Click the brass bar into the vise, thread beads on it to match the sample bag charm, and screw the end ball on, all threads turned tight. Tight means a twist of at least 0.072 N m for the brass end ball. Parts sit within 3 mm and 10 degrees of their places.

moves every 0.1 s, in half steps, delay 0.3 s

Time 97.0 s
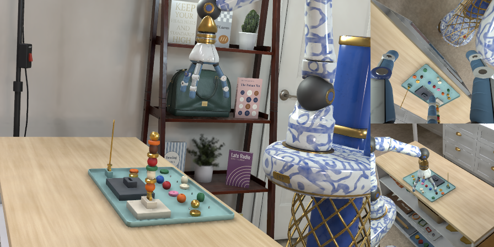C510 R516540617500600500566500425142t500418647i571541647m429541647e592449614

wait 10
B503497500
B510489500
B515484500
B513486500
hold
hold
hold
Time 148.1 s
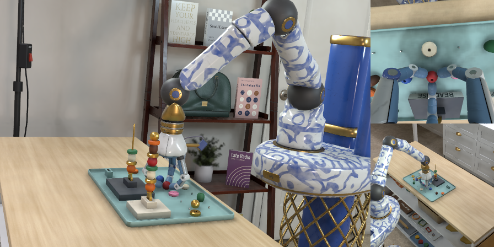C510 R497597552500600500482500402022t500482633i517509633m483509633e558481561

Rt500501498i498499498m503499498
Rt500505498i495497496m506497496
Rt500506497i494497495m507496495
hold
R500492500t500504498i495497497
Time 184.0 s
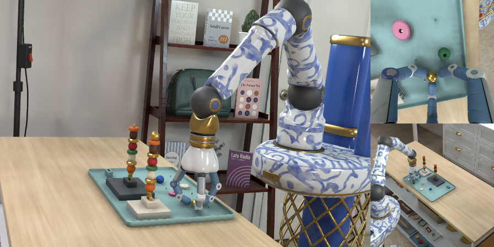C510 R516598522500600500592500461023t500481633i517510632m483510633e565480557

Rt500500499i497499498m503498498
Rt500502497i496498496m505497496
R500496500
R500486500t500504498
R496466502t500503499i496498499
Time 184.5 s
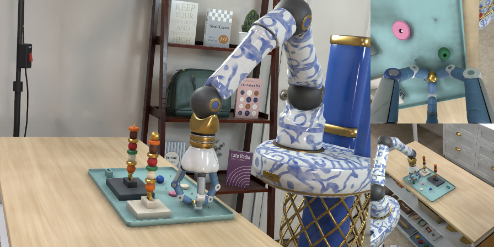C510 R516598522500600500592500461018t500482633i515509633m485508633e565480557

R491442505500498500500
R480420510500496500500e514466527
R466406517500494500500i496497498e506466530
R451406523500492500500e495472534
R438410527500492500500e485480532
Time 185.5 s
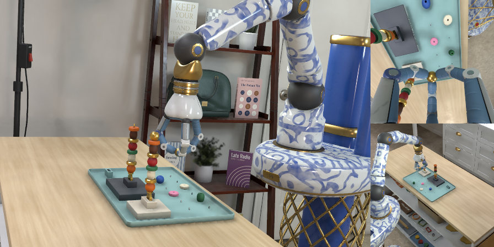C510 R501566528500600499595500468017t500483632i514508633m486508632e565470568

R419462534500492500500
R434480529
R454492521t500503498i496497497m504497498
R477496512m503497499
R491500505t500502499i497498498m502498499
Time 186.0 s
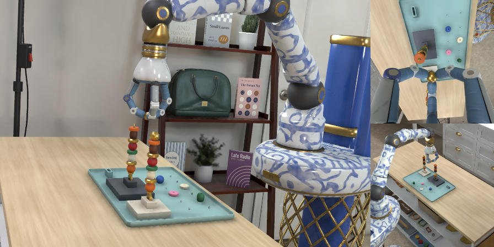C510 R481549538500600500597500476017t500483632i514508633m486508632e553474573

hold
hold
hold
hold
hold
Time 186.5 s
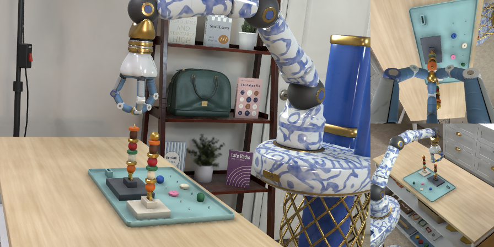C510 R474548541500600500597500476017t500483632i514508632m486507633e548477574

R500498500
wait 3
R502512499
R501522497
R501526497e502506490
R502524499e504506489
R500518500
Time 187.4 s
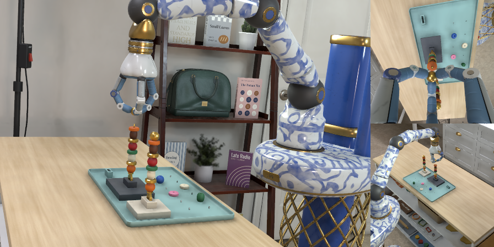C510 R474549540500600500597500476017t500483632i514508632m486507633e548477574

R500512500
R500510500
R502508499
hold
Rt500503498m503497499
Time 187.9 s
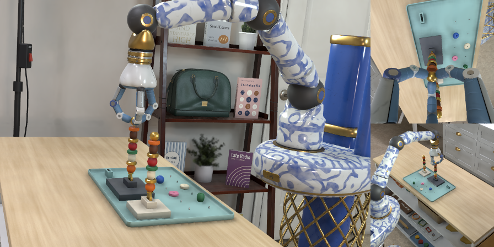C510 R474555540500600500597500476017t500483632i514508632m486507633e548479572

Ri497497498
Rt500504498m503497498
Ri495497497m504497497
R499504498500510500500t500506497i494496496m505496497
R499502498500526500500
R502502499500548500500m505496497
R502502499500568500500
R500502500500588500500
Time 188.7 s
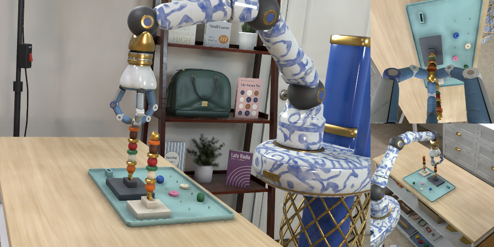C510 R474556540500600500596500474016t500483632i514507632m487506632e548479572

R500502500500604500500
R502502499500610500500e511512477
R502502499500614500500
R502502499500614500500
R502502499498612501500
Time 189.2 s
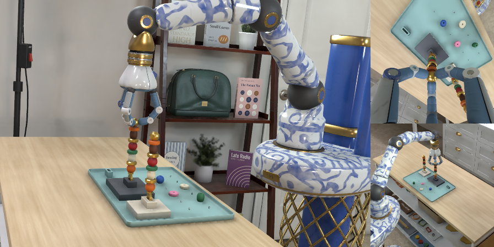C510 R474556540500600500559500419016t500483632i514507632m487506632e549480569

R502502499498612501500e510512479
R502502499500614500500
R504502498500612500500
R504500498500612500500
R504500498500612500500e507518479
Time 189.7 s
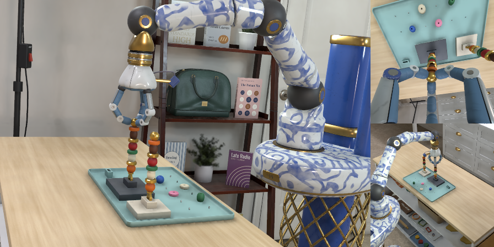C510 R474556540499600499460499408016t500483632i514507631m486506632e552483564

R503502496500612500500
R503502496498614501500
R504500498498612501500
R503500496498614501500e506518481
R503502496500614500500
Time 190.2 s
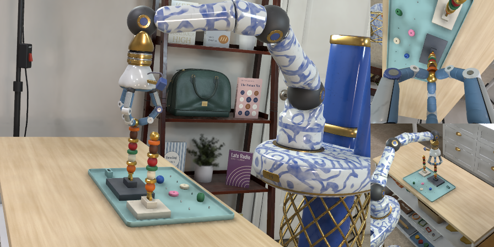C510 R474556540500600500401500487016t500484632i513507631m485507633e553487559

R503500496500614500500
R503500496498612501500
R503500496498612501500e505518484
R503500496500612500500
R503500496500612500500
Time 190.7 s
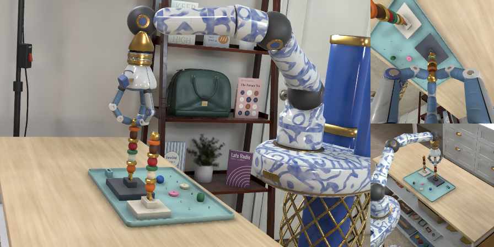C510 R474556540500600500439500579016t500484632i514508632m486507633e554491556

R503500496500612500500
R501500497500614500500e503520487
R501500497500612500500
R501502497501612502500
R501500497500606500500e504518491
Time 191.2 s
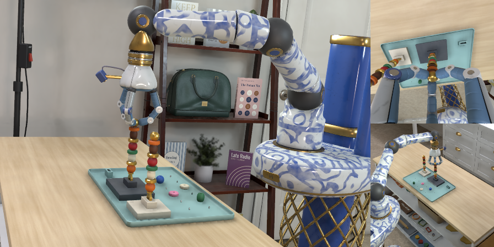C510 R474556540500600500536500593016t500484632i515507632m487507632e555495553

R501500497500566500500
R501502497500524500500
hold
hold
R502502499500492500500t500504498i494498497m503498499
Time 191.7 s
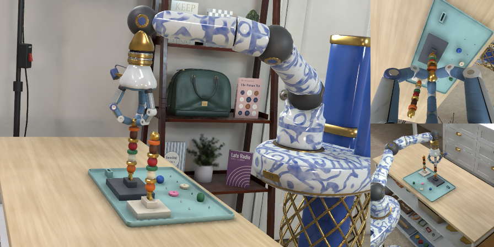C510 R474556540500600500596500529016t500484632i516507632m487506632e555499550

R502502499500484500500t500501499i498499499m501499500
R501500497500464500500t500499500i501500500m500501500
R499500498500442500500t500499500i501500500m499501500
R500502500500416500500t500498500i501501500m498502500
R500502500500400500500t500498500i501501500m497501500e500490504
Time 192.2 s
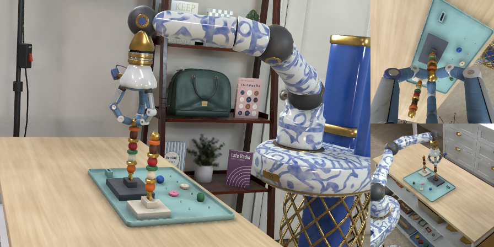C510 R474556540500600499595500532016t500483632i516507632m487506631e555499550

R500500500502394499500m498501500
R500498500500392500500i501500499
R500498500500392500500e501484511
R500500500500390500500
R500500500500392500500i499500500m499501500
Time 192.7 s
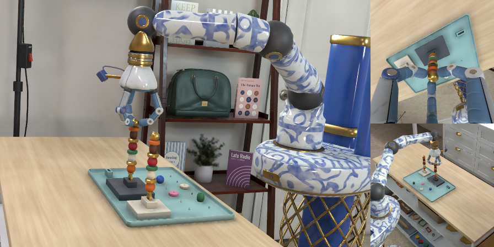C510 R474556540500600500546500589022t500481632i519509633m485507632e555496552

R501498502500392500500e498486510
R500498500500392500500m499501500
R500500500502392499500
R500498500500392500500
R498500501500392500500m501500500e496486511
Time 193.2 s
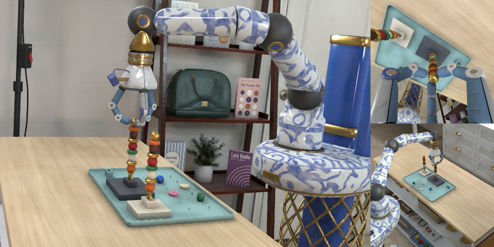C510 R474556540500600499449501586023t500481632i518509632m483508632e555491555

R500500500502392499500
R500500500502392499500
R500498500500392500500
R500498500500392500500e494488514
R500500500500392500500
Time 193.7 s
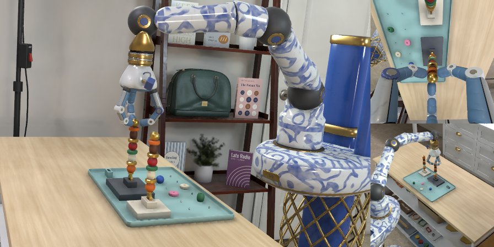C510 R474556540500600500400500503023t500480632i518509632m483509632e554487558

R501500502502392499500
R501498502502392499500
R500500500502392499500e493492513
R500500500499392498500
R500498500499392498500
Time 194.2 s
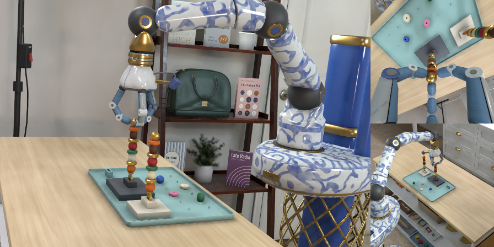C510 R474556540499600500444499417023t500480632i518509632m483509632e552483563

R500498500500392500500
R500500500500394500500e494494514
R500500500502392499500
R500500500502392499500
R500500500500392500500
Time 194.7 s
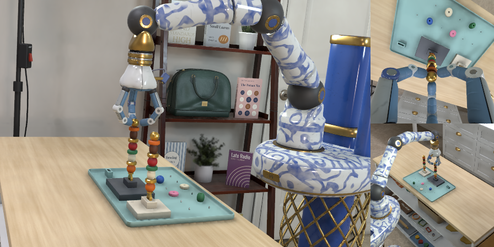C510 R474556540500600499540499408023t500480632i518509632m483509632e550480568

R500500500500398500500
R500498500500436500500
R500500500500476500500
Ri499501500m500501500
R501500502
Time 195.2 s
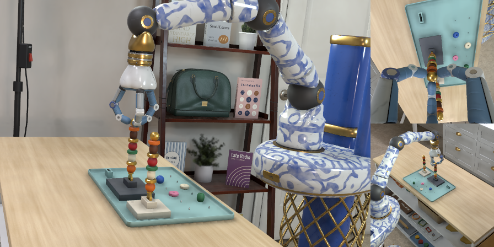C510 R474556540500600500598500483023t500480632i518509632m483509632e548478573

Rt500503500i497500500m502500500
R500498500500504500500t500505500i496498500m504498500
R500500500500508500500
R500500500500516500500t500499500i498499500m504498500e504502491
R502500499500528500500t500500499m500499500
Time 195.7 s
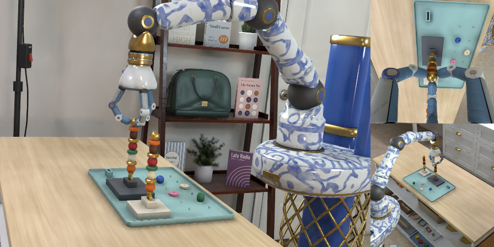C510 R474555540500600500600500493021t500482632i516509632m484509632e547478574

R502500499500546500500t500503498i496498498m503498498
R500500500500566500500t500506497i494497496m505497496
R500500500500586500500t500507496i493496495m506497495
R500500500498600501500t500506497m506497496
R500500500499604503500m505497497e512508478
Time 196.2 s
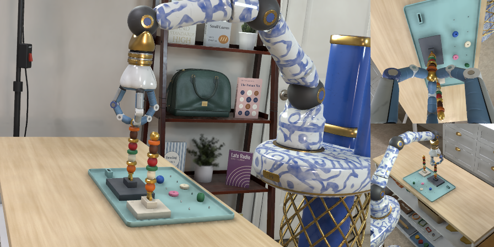C510 R474555540500600500594500465017t500482633i515508633m487508632e548478572

R502500499500604500500
R502500499500606500500i495496497
R502500499500608500500
R502500499500606500500e510512479
R502500499500606500500
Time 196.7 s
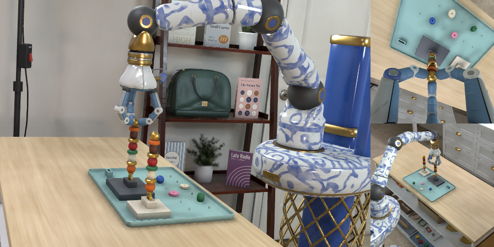C510 R474555540500600500528500404016t500483633i513508631m487507632e550481568

R502500499501606502500
R502500499501606502500
R504500498498606501500t500506496i496495498m506497496e509514482
R504500498498606501500
R504500498500606500500
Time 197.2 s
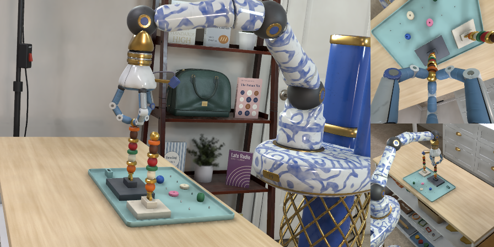C510 R474555540500600500435500424016t500483633i513508631m487507632e552483563

R501500497500606500500
R501500497500606500500m506494495e507516483
R503500496500606500500
R503500496500606500500
R504500498498606501500e505516484
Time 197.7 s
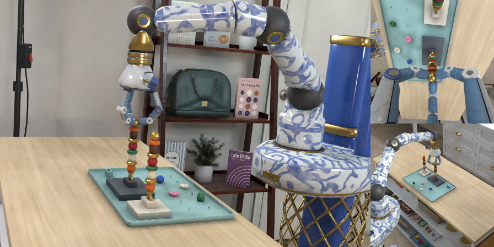C510 R474556540500600500401500512015t500484632i513507632m487509632e553487559

R504500498500606500500
R501500497500604500500t500504498m506492495
R501500497500604500500
R503500496500606500500i494497496e504520485
R501500497500606500500
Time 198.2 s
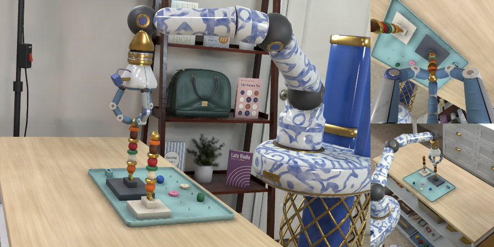C510 R474555540500600500455500589015t500485631i514507632m487509632e554491555

R501502497500606500500
R502500499500606500500m506495495
R502500499500606500500i492498495
R502500499500606500500t500503498e502518490
R502500499500600500500
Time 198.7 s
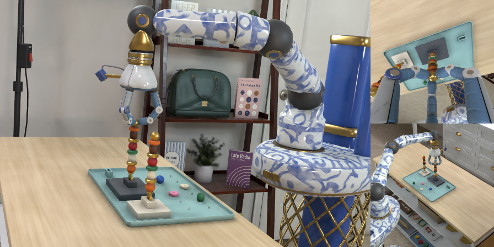C510 R474555540500600499550500587015t500485632i515507633m487507632e555495552

R501500497500562500500
R502500499
hold
R502500499500500500500
hold
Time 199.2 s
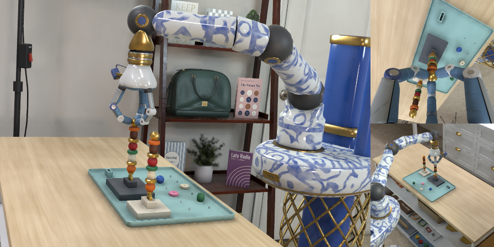C510 R474556540500600500596500528016t500484632i515507632m487506631e555499550

hold
R502500499500492500500t500503499i494499497m505498497
R502500499500482500500t500501500i498500499m502499499
R502500499500464500500t500499500i501500500m500501500
R502500499500442500500t500499500i501500500m499501500e498496501
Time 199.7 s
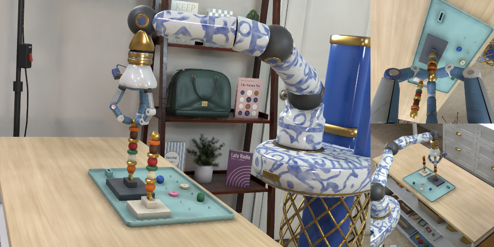C510 R474556540500600500596500527016t500484632i515507632m486506631e555499550

R500502500502416499500t500498500i501501500m498501500
R500502500502398499500t500498499i501501499m497501500
R500500500500392500500m498501500
R500498500500392500500e500486509
R500500500500392500500
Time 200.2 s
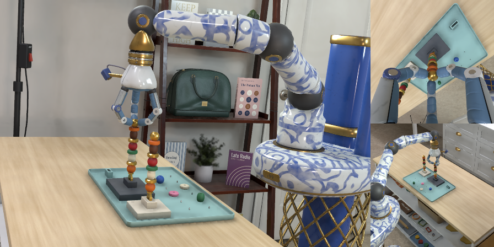C510 R474556540500600500570500571020t500482632i518508633m485507631e555497551

R500500500500392500500
R498498501500392500500e498486510
R500498500502392499500
R500500500502392499500m499501500
R501500502499392498500
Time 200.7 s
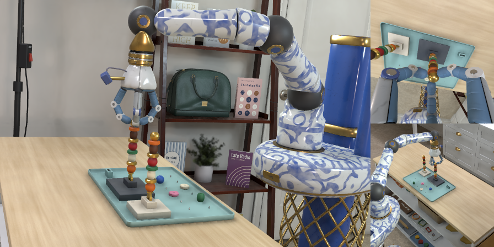C510 R474556540500600499477500597022t500481631i518509632m484507632e555493554

R501500502499392498500e496486511
R498500501500392500500
R499500498500392500500t500500501
R500498500500392500500
R500498500502392499500e496490513
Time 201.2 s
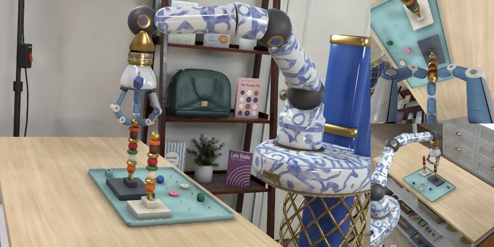C510 R474556540500600500405500533023t500481631i518509632m483508632e554489557

R500500500502392499500
R500500500500392500500
R499500503500392500500
R501500502502392499500e496490513
R500500500502392499500i499501500m500501500
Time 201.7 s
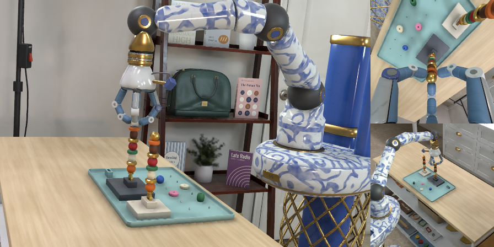C510 R474556540500600500422500438023t500481632i518509632m482508632e553485561

R500500500500392500500i499501501m500501501
R500498500499392498500
R500498500500392500500t500499500e494492514
R500500500500392500500
R502500499502392499500
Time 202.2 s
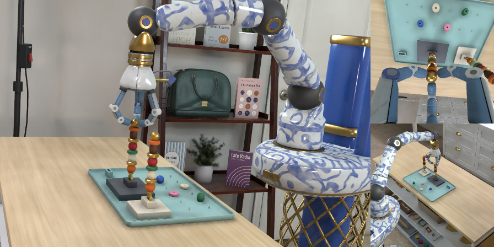C510 R474556540500600500511500401023t500481632i517510632m483509632e551481566

R498500501502392499500
R500500500500392500500
R500500500500398500500e496492513
R501498502500436500500
R500500500500478500500
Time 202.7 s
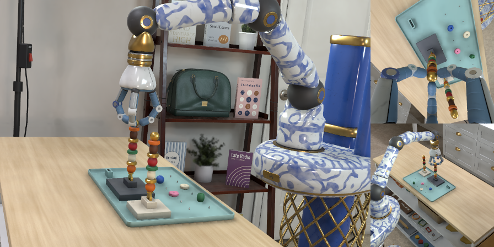C510 R474556540500600500590500456024t500480632i517510633m482510633e549479571

hold
hold
R500500500500504500500t500503500i497498500m503499500
R500500500500508500500t500505500i495497500m505498500
R500500500500516500500
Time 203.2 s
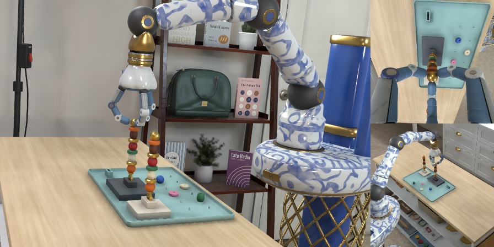C510 R474556540500600500600500493024t500480632i517510633m482509633e548478573

R500500500500526500500t500499500i500500499m505498500
R502500499500546500500t500500499i498499498m501499499
R502500499500568500500t500502498i495497496m504497497
R500500500500586500500t500506497i492496495m505496495
R500498500498598501500i492496496m506496496e509508482
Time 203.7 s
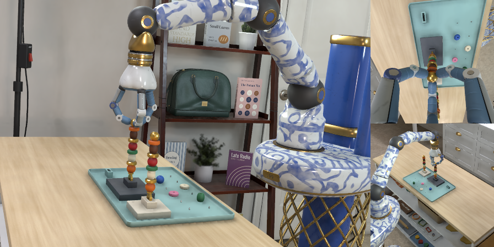C510 R474556540500600500597500477018t500482633i516509633m486508633e548478572

R500498500498604501500t500506497
R500498500500606500500
R500498500500608500500i494495496
R502498499500608500500e510512479
R503500501500606500500
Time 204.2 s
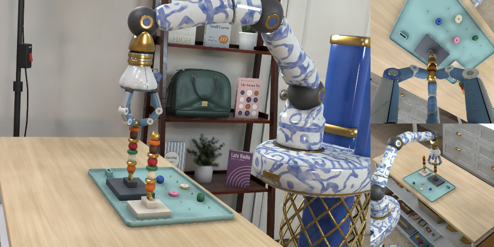C510 R474556540500600499547500412016t500483632i513508632m487507632e550480568

R502500499500604500500
R502498499500606500500
R502498499500606500500e511514481
R503498501499606503500
R502500499501606502500m506495495
